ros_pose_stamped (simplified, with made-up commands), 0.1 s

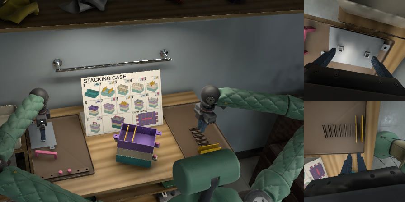R 571 -243 173, 0 1 -100, -98 -22 0, 16. L 831 488 47, 0 0 -100, 100 3 0, 109. Camera -627 538 1455, 71 -30 -64, -30 -95 11
right_pose: {position: {x: 0.5713, y: -0.2429, z: 0.1729}, orientation: {x: -0.780, y: 0.625, z: 0.003, w: 0.003}}
right_gripper: {position: 0.0158}
left_pose: {position: {x: 0.8306, y: 0.4878, z: 0.0468}, orientation: {x: -0.697, y: -0.717, z: 0.001, w: 0.000}}
left_gripper: {position: 0.1091}

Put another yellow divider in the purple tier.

right_pose: {position: {x: 0.5652, y: -0.2916, z: 0.1369}, orientation: {x: -0.735, y: 0.678, z: -0.002, w: -0.001}}
left_pose: {position: {x: 0.8301, y: 0.4879, z: 0.0473}, orientation: {x: -0.697, y: -0.717, z: 0.001, w: 0.001}}
